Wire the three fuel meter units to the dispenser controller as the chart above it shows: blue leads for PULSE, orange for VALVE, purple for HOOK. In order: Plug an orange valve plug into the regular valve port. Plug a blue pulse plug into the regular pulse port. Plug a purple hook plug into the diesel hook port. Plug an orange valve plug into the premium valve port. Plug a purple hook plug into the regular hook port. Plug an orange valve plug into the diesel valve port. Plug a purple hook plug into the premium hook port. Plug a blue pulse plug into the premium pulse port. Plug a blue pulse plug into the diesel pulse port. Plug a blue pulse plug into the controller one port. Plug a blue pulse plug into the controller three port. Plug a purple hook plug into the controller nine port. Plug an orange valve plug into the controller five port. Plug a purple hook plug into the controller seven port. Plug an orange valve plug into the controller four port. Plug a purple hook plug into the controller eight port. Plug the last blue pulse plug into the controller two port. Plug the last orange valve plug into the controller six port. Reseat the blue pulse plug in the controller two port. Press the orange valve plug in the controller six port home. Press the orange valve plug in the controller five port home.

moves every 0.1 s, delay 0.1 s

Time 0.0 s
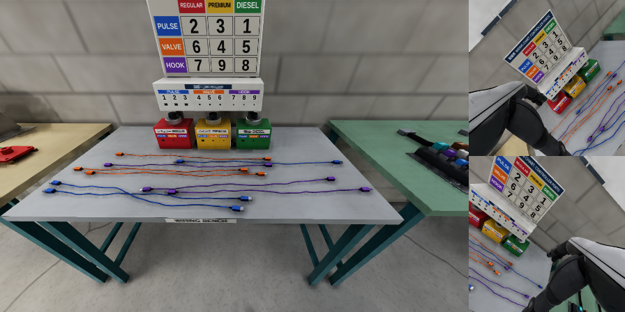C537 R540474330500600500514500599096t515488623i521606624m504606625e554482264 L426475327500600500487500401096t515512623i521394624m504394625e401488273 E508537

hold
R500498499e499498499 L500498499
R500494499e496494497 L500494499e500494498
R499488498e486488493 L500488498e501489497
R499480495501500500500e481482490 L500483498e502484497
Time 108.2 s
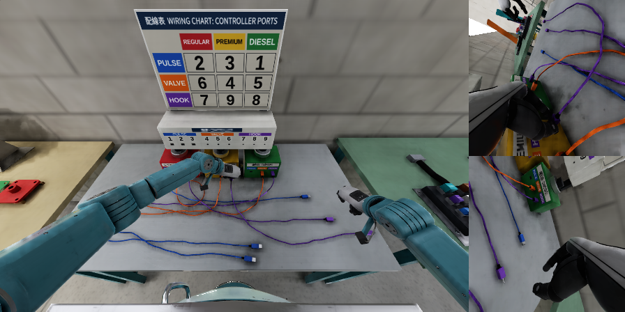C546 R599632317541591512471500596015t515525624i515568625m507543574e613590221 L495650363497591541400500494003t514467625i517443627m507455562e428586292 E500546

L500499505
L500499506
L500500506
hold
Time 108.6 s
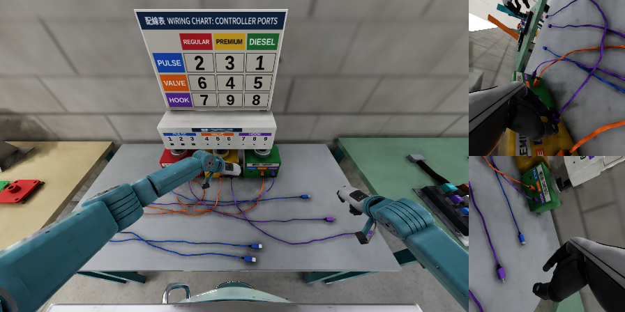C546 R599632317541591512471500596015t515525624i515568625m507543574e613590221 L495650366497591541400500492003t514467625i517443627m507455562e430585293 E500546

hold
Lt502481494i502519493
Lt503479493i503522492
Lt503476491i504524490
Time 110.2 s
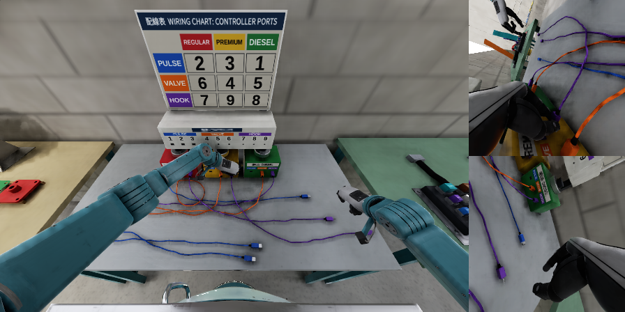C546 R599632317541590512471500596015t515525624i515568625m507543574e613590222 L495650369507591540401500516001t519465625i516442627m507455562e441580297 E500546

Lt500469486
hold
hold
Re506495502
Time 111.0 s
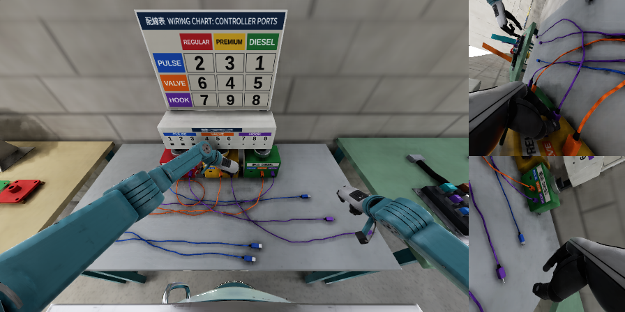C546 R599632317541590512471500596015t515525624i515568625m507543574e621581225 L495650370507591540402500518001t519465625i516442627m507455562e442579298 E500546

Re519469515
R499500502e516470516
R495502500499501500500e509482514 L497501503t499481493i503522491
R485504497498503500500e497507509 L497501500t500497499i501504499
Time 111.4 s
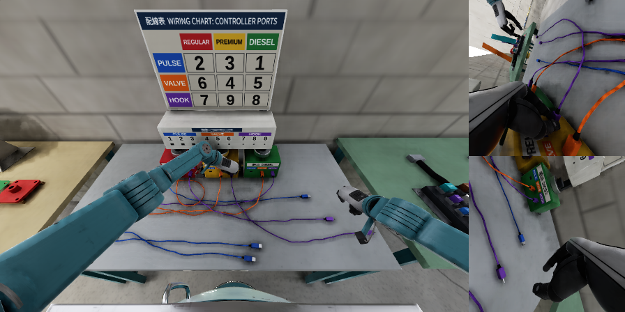C546 R599632317541590512471501596015t515525624i515568625m507543574e627570231 L495650370507591540402500518002t520465625i519442627m507455562e442580298 E500546

R473507494496505500500e485530506 L497502496500500500500t500501500i498500500
R461509490495507499500e474545509 L498503494t498502500i493499499
R454510488494508498500 L499502495i497500499
R451511488495508499500 Lt500503500i499500499
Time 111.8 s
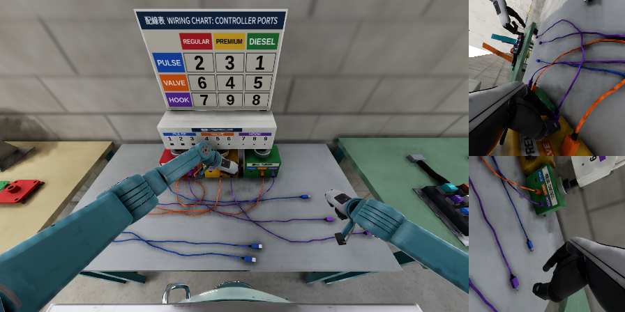C546 R584635313543590502481507598015t515525624i515568625m507543574e618586234 L494650368507591540402500518005t519467625i516438627m507455562e438581296 E500546

R450511488496508499500 L499496497t499507500i499494498m500501503
R450510487497508499500 L499485492t498510500i499489498m500501504
R450510487497507500500 L500475487t497507500i499490497m500501508e467498498
R450511486499506500500 L500472485t497503500i499496499e467495499
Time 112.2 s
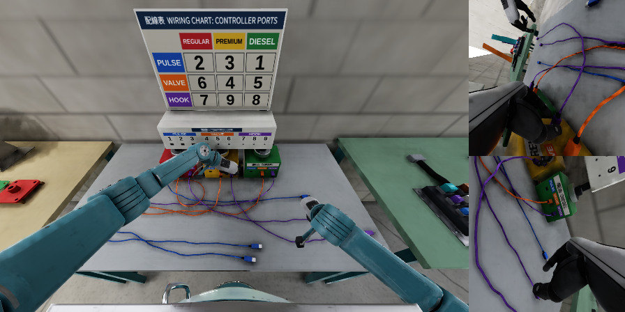C546 R560640306543590492493512599015t515525624i515568625m507543574e599603239 L494643364507591541402500518018t517475625i515429625m507456568e430582295 E500546

R451512486500505500500 L500476487i500501500m499500506e476495499
R451512486502505500500 L501487493i500503501m499500504e488497499
R451511486503505500500 Lt499499500
R451511486504504501500 Lm500500502
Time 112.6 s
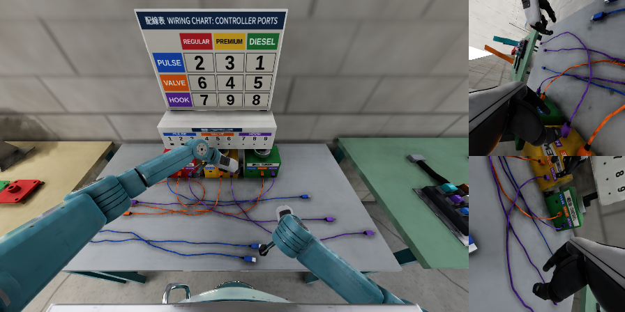C546 R542644301543590491499510600015t515525624i515568625m507543574e580611240 L494638361507591540402500518017t516475625i515430625m506457573e423580295 E500546

R452511486505503501500e463509497 L500500500
R454511485505503500500e465506497
R458510487505502500500e469504499
R467508491504501501500e478502504
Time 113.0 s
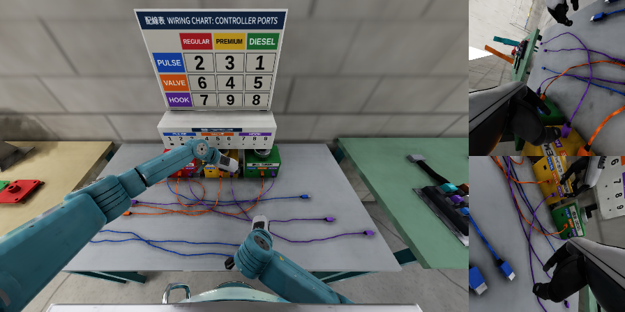C546 R522649295542590496504502600015t515525624i515568625m507543574e565615239 L494638362507591540402500518016t515475625i515431625m506457574e424580295 E500546

R479505494e488500508
R491502497501500500500e495499506
R498501499500500500500
R500500500
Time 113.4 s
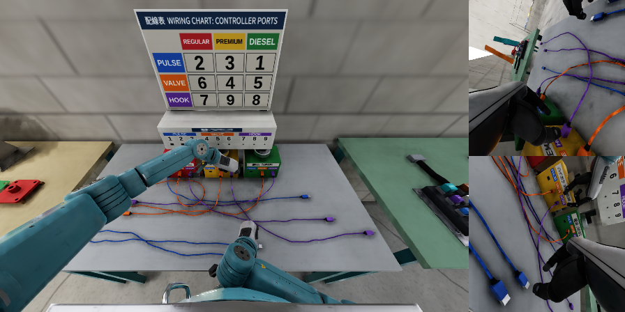C546 R516650294542591498504500600015t515525624i515568625m507543574e562615241 L494638362507591540402500518016t515475625i515431625m506457574e424580295 E500546

hold
R500501500t500501500i500499500
R501510500t500504499i500497499
R501522499500501500500t500501500i500499500
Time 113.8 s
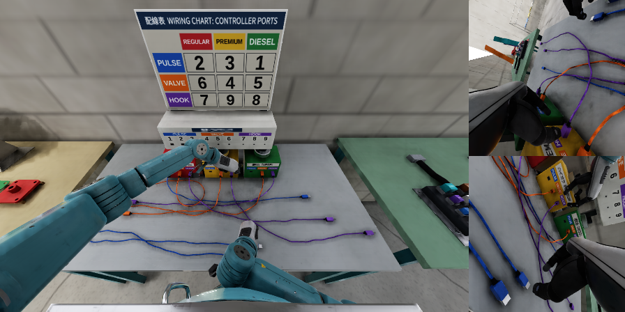C546 R516652294542591498504500600014t515526624i515568625m507543574e562615241 L494638361507591540402500518016t515475625i515431625m506457574e424580295 E500546

R502527498t500504499i500497499
R502525498500501500500t500499501i500501501
R501517499t500503500i500497500
R500507500t500503501
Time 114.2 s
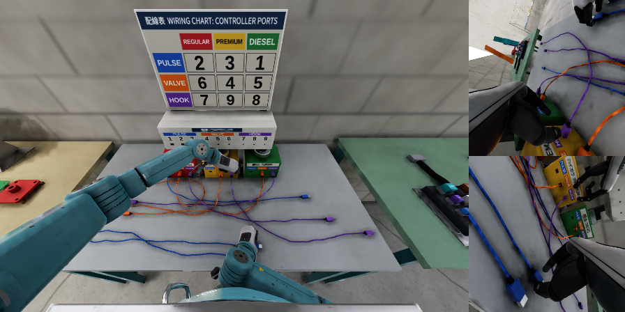C546 R517662293542591497506500600012t515528624i515567625m507543574e562615239 L494638361507591540402500518016t515475625i515431625m506457574e424580295 E500546

R500502500t500505500i500496500
R500501500t500504500i500496500
Rt500505500
Rt500505500i500496500
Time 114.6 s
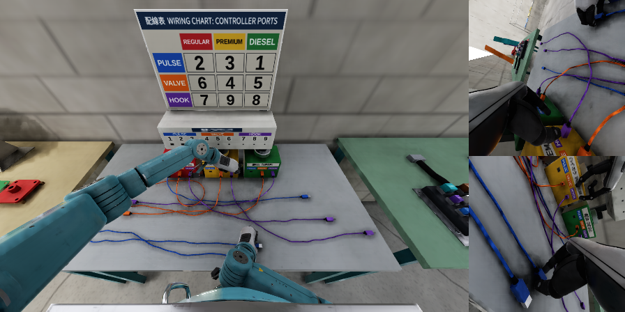C546 R517662293542591497505500600004t515533625i515562625m507543574e562615239 L494638362507591540402500518016t515475625i515431625m506457574e424580295 E500546

Rt500505500i500496501
Rt501504499i500498500
Rt502513496i502489496m500501499
R501497500500499500500t503522491i504480491m500500497 L496500498500498500500
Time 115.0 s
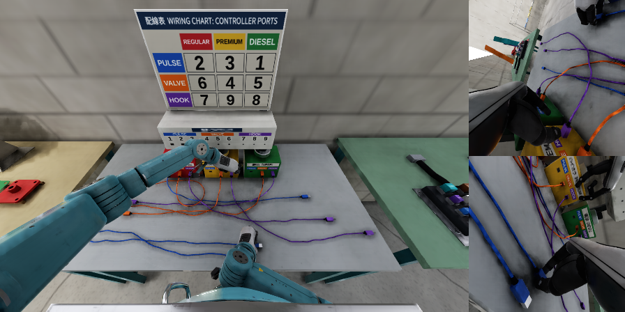C546 R517662293542591498505500600002t515535625i516560625m507543573e562615239 L494638361507591540402500518016t515475625i515431625m506457574e424580295 E500546

R501487500498497501500t503520492i504481492 L487499494500494500500
R502476502495494503500t501512496i501489496m500500497 L477499489500490500500
R505470506492491504500t501511496m500500497e516498512 L467498485500486500500
R511470511490488504500t502514495i501486495m500500497 L462498482500483500500
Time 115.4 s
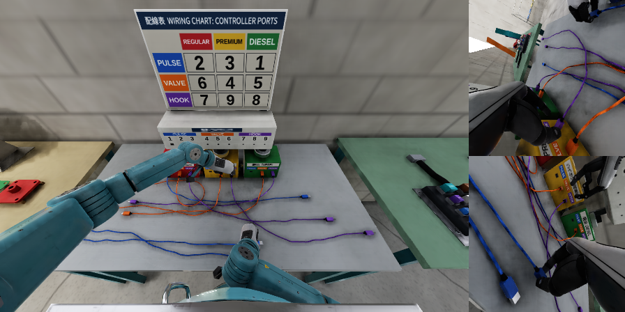C546 R519652295538592494495509599001t515536624i515561625m507543569e566614241 L483637356500591541400500501016t515475625i515431625m506457574e412581291 E500546

R518474518489486504500t502516494i503483494m500500497 L460498480500482500500
R523478522490485503500t503519492i504481492m500500497 L459497480500482500500
R525480524491484502500t503521492i504478491m500500497 L458497481500482500500
R525482525493483501500t503523490i503476489m500500497 L458498481500482500500
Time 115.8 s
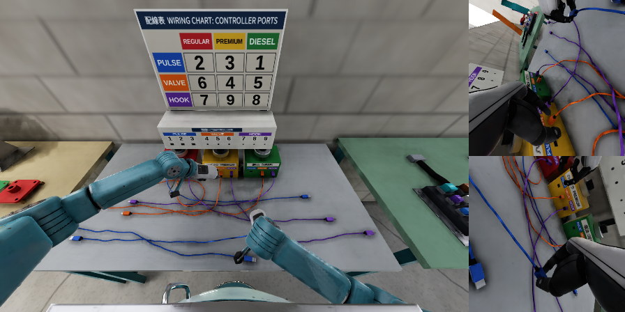C546 R527644302537592490475521595000t515537624i519560625m507544566e577611249 L467636349490591540403500478016t515475625i515431625m506457574e395582279 E500546

R526485525495483500500i501476489 L459498481500482500500
R527489525497483500500t505523491m500501498 L459498481500481500500
R527492524499482500500t508522491 L459498481500481500500
R526495523501482500500 L459498481500482500500
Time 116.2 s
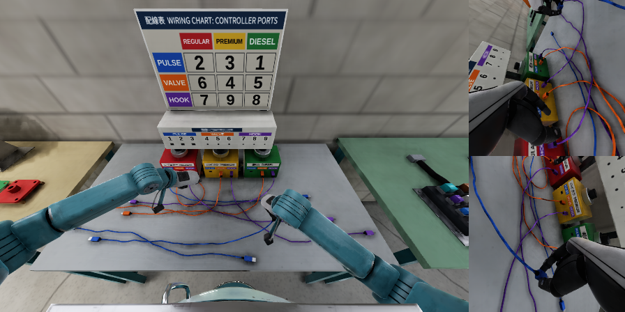C546 R538638313539592495451525584000t511537623i519559625m507544564e589605255 L449635341480591537412500452016t515475625i515431625m506457574e384581266 E500546

R525497522502482501500t510523490m500501499 L458498481500482501500
R524498521503482501500 L458498481500482501500
R523500519505483502500 L458498481500481500500
R522501518506483502500 L458497482500481500500
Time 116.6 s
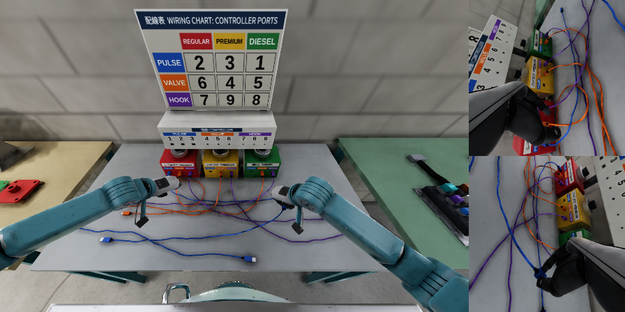C546 R548638322537592509431521569001t515536624i519560625m507545563e601597256 L431634332471591530428500431016t515475625i515431625m506457574e375576253 E500546

R522501518506483503500 L458497481500482500500
R522502517506483504500 L458498481500482501500
R521502517507483504500 L458498482500481501500
R520501516507483504500 L459498482500482500500
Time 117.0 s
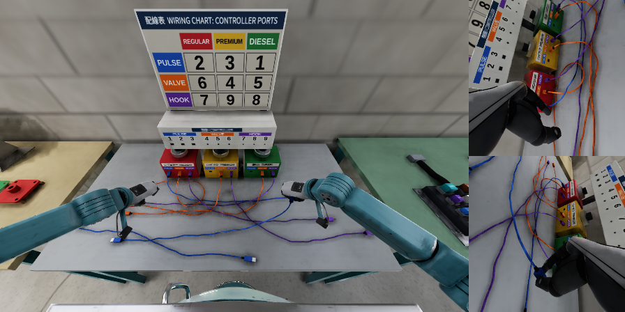C546 R557639331528592526415512551001t516536624i519560625m507545563e612589253 L412633324464591521449500414016t515475625i515431625m506457574e368567244 E500546

R520501516507484505500t506523491i501479491 L460498483500483500500
R521501516507485505500t505515495i499486495 L464498484500484500500
R521501517505488504500t504510497i499491497 L472498488500488501500
R517501515503492503500t501510497 L482499492499493501500
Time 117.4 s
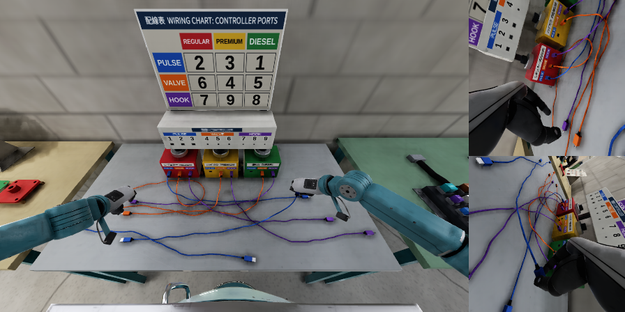C546 R566639339514591539405501531002t520536624i516560625m507545563e617581254 L396632317460591513470500404016t515475625i515431625m506457574e364556239 E500546

R509501509t499510497 L491500496
hold
hold
hold
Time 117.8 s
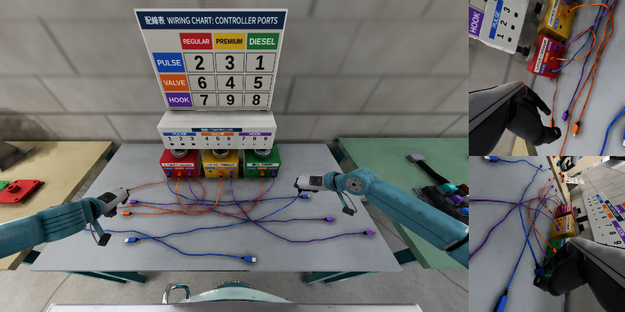C546 R568639340513591540404500529002t520535624i516560625m507545563e618580255 L395632316459591512472500404016t515475625i515431625m506457574e364554239 E500546

Rt498511497
hold
hold
R500500499
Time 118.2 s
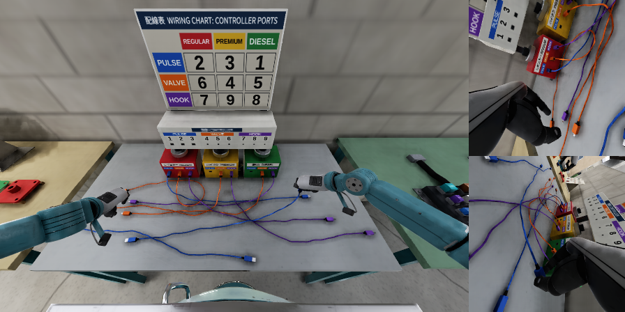C546 R568639340513591540404500529002t518536625i516561625m507545563e618580255 L395632316459591512472499404016t515475625i515431625m506457574e364554239 E500546

hold
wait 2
Rt499510496i502489496
hold
hold
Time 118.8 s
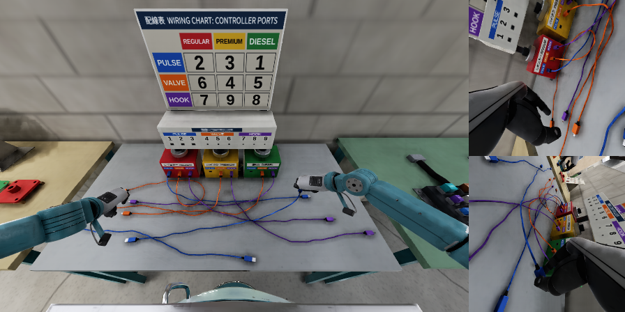C546 R568639340513591540404500529002t518536624i516560625m507545563e618580254 L395632316459591512472500404016t515475625i515431625m506457574e364555239 E500546

B500505500
B500514500
B500525500
R497499500t499511497 B501536499
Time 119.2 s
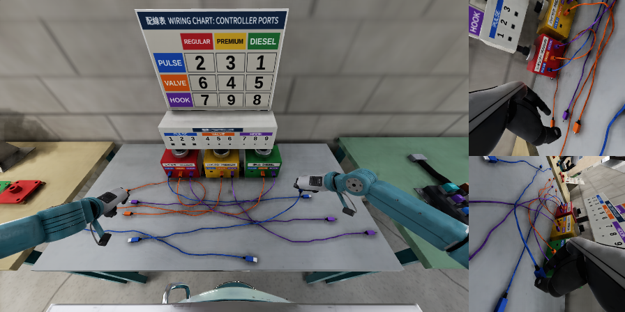C546 R567639340512591540404500529003t517535624i516560625m507545563e615580254 L395632316459590512472499404016t515475625i515431625m506457574e361555239 E500546

B501545499
B501552499
L499500500 B500558499
B500562499
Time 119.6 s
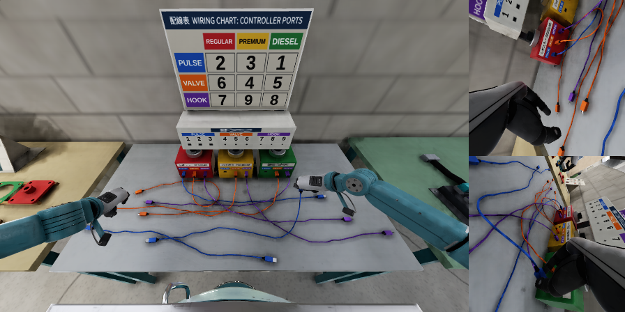C546 R567639340513591540404500529003t515535624i516560625m507545563e614580254 L395632316459591512472499404016t515475625i515431625m506457574e360555239 E500546

B501564499
B501564499
B501562499
B501558500
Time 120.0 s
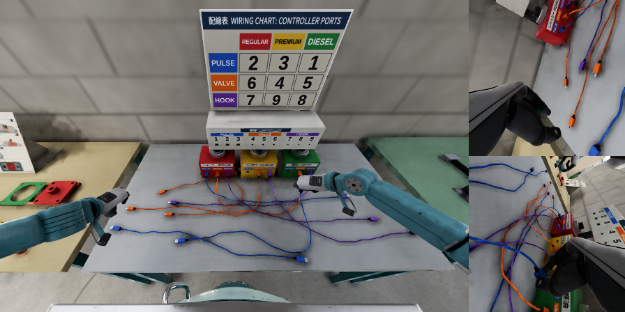C546 R568639340513591540404501529003t515535624i516560625m507545563e618580254 L395632316459591512472500404016t515475625i515431625m506457574e364554239 E500546

B501552500
B500544499
B500535499
B500525500
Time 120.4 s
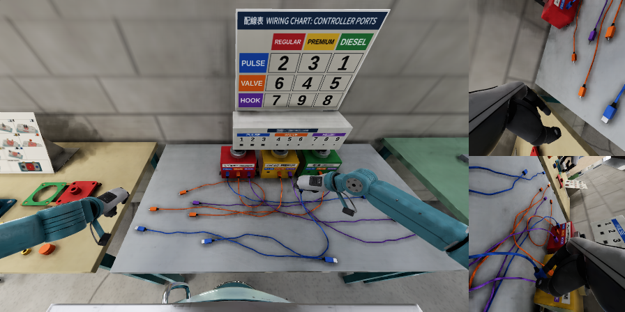C546 R568639340513591540404501529003t515535624i516560625m507545563e617580254 L395632316460591512472500404016t515475625i515431625m506457574e363554239 E500546

B500514500
hold
hold
hold
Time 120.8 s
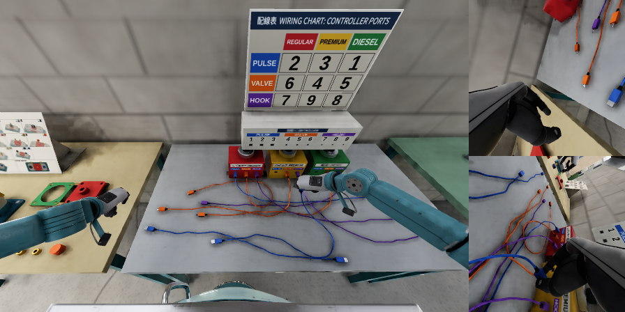C546 R567639340513591540404500529003t515535624i516560625m507545563e618580254 L395632316459591512472500404016t515475625i515431625m506457574e364554239 E500546

hold
hold
hold
hold
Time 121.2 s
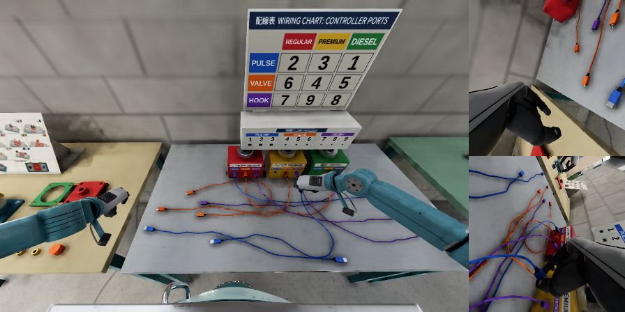C546 R568639340513591540404500529003t515535624i516560625m507545563e618580254 L395632316459591512472500404016t515475625i515431625m506457574e364554239 E500546

hold
hold
hold
hold
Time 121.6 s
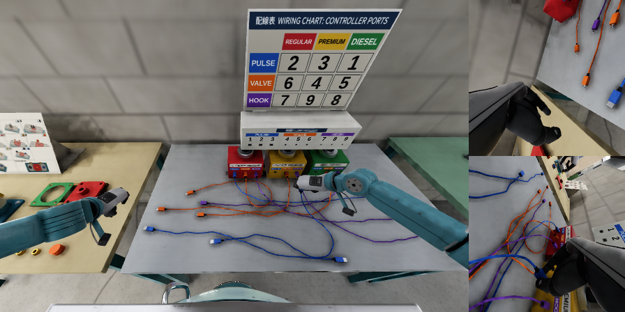C546 R567639340513591540404500529003t515535624i516560625m507545563e618580254 L395632316459591512472500404016t515475625i515431625m506457574e364554239 E500546

hold
R498500501
R490501508500497500500
R480502517500494500500
R470503526500490500500
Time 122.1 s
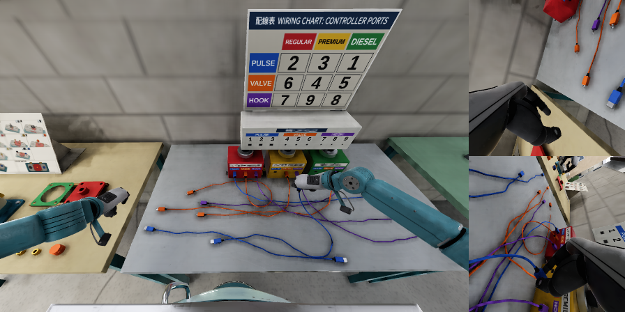C546 R563639344511591541403500525003t515535624i516560625m507545563e614583259 L395632316459591512472500404016t515475625i515431625m506457574e364554239 E500546

R464505531500487500500
R468512534500485500500t502513496
R476519533500485500500t502515495i502487495
R487522525501490500500t503518494i503484494
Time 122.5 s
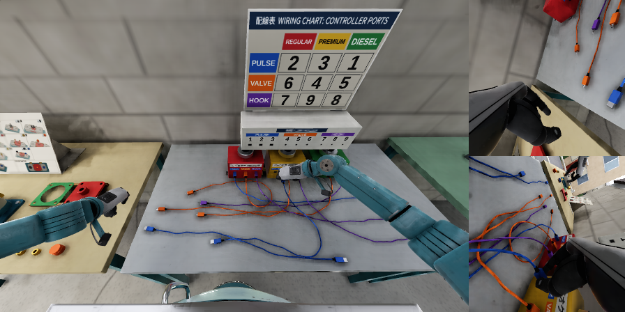C546 R550645357502591542400500505002t515535624i516560625m507545563e599587274 L395632316459591512472499404016t515475625i515431625m506457574e364554239 E500546

R496519517501495500500t503520493i503482493
R501511508t503522491i503480492
R501503503t503520492i503481492
R500500501500500500500t503518494i503484494
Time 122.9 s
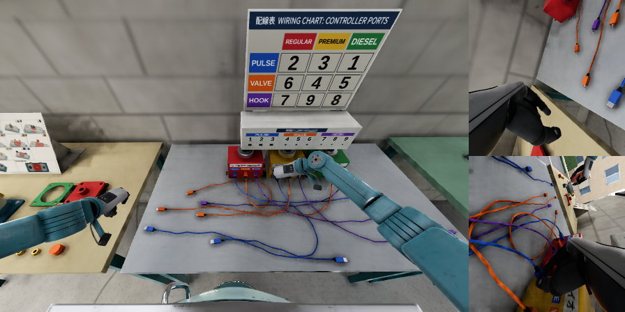C546 R549650362500591542400500500002t515536624i516560625m507545563e593588279 L395632316459591512472500404016t515475625i515431625m506457574e364554239 E500546

R500500500t502510497i502490497
hold
hold
hold
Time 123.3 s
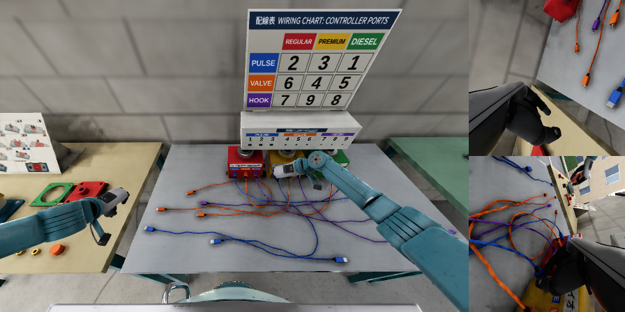C546 R549650362500591542400500500002t515535624i516560625m507545563e593588279 L395632316459591512472500404016t515475625i515431625m506457574e364554239 E500546

R501501503500503501500
R502502506500505502500
R501502506500504502500
R499501506
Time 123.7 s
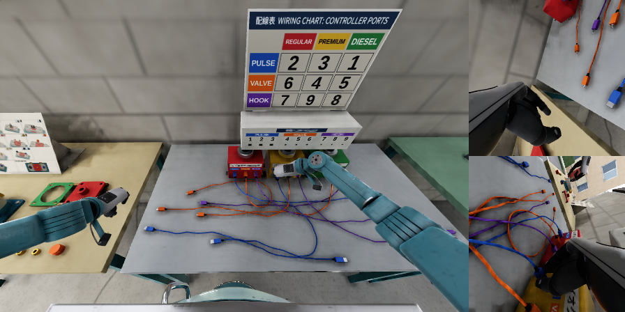C546 R549650364500591542400498505002t515535624i516560625m507545563e592589279 L395632316459591512472499404016t515475625i515431625m506457574e364554239 E500546

R499500506
R500500506
Rt500512496i501488496
Rt499514495i501486495
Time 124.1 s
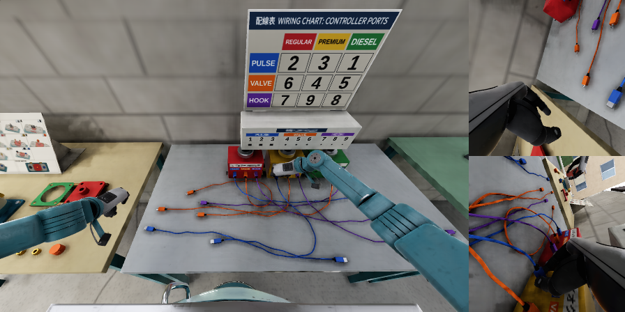C546 R549650365499591542400497504002t517536624i516560625m507545563e590588281 L395632316459591512472500404016t515475625i515431625m506457574e364554239 E500546

Rt499517494i502483494
Rt499519493i503481493
Rt500521492i504478491
R502499502501498499500
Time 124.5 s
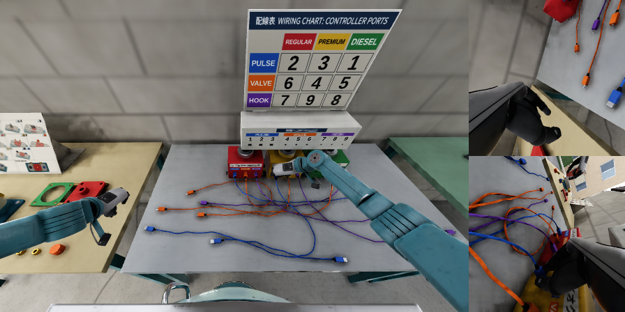C546 R549650365500591542400497504001t517537624i516560625m507545563e590588281 L395632316459591512472500404016t515475625i515431625m506457574e364554239 E500546

R502499500501495498500t499519492i504479491
R502499498501492497500t499518493i504480492
R502500497501491497500t498517493i503481492
R501500498501493498500t499514495i501484494
